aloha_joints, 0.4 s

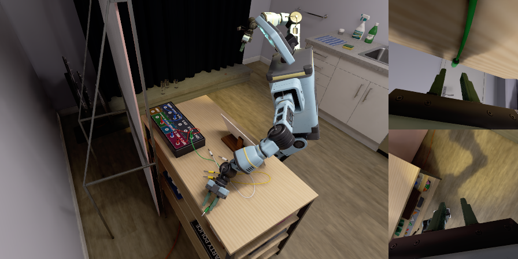R joints 15 131 20 111 -57 71 -150, 443 -371 360, 25 0 -97, 1 -100 1, 33. L joints 85 97 -106 79 22 -38 -66, 287 873 39, 24 78 -58, -95 30 1, 33. Torso joints 442. Base. Camera 126 1455 1086, 28 -70 -66, -93 -37 0
[1.486, 1.698, -1.856, 1.374, 0.376, -0.665, -1.159, 0.30, 0.257, 2.279, 0.346, 1.939, -0.992, 1.240, -2.620, 0.30, 0.442, 0.000, 0.000, 0.000]

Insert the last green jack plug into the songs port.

[1.483, 1.684, -1.857, 1.360, 0.382, -0.669, -1.154, 0.30, 0.257, 2.279, 0.346, 1.939, -0.992, 1.240, -2.620, 0.30, 0.442, 0.000, 0.000, 0.000]
